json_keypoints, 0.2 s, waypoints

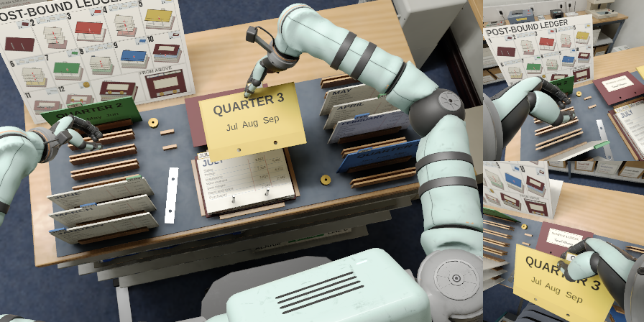R 502 -29 219, -58 59 -55, 62 -11 -78, 0, tips 17 46 97, 18 55 106, 4 52 106. L 469 297 222, -18 -61 -77, -95 -8 29, 13, tips 13 -26 104, 18 -52 106, 3 -52 105. Base. Camera 57 90 1132, 32 -8 -95, -21 -98 1
{"right": {"points": [572.4, -100.2, 285.5, 496.2, -27.8, 226.6, 508.6, -30.1, 211.1], "thumb": [17.1, 46.0, 97.4], "index": [17.7, 55.1, 105.7], "middle": [4.3, 52.2, 105.6]}, "left": {"points": [490.6, 370.4, 314.4, 452.9, 296.0, 226.5, 484.9, 298.8, 216.8], "thumb": [12.7, -26.2, 104.1], "index": [17.5, -52.1, 105.6], "middle": [3.4, -52.5, 104.8]}, "base": [0.0, 0.0, 0.000]}

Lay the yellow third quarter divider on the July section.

{"right": {"points": [550.1, -84.5, 239.2, 469.1, -11.8, 187.6, 479.9, -14.3, 171.0], "thumb": [18.5, 56.2, 90.5], "index": [17.3, 47.2, 103.6], "middle": [4.2, 46.5, 103.2]}, "left": {"points": [455.9, 402.9, 309.9, 432.5, 327.7, 217.8, 465.7, 330.4, 213.3], "thumb": [12.6, -26.2, 104.1], "index": [17.5, -52.0, 105.6], "middle": [3.4, -52.3, 104.7]}, "base": [0.0, 0.2, 0.000]}
